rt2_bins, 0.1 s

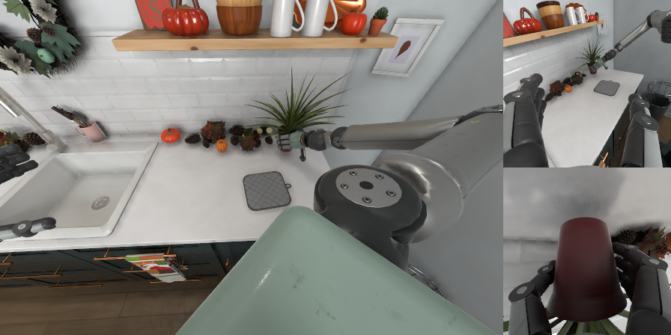R 425 -673 1009, 75 -36 -56, 42 91 -2, 82, tips 0 -52 145, 23 44 147, 0 47 147, -23 46 147. L 489 69 1296, -4 -99 -16, -96 8 -25, 126, tips 0 76 145, 23 -74 147, 0 -74 147, -23 -74 147. Camera 108 -61 1524, 46 -50 -74, -74 -67 0

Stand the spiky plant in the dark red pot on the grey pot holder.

0 127 130 129 128 128 129 119 128 128 128 128 128 128 128 128 128 128 128 128 128 128 128 128 128 128 0 128 128 128 128 128 128 128 128 128 128 128 128
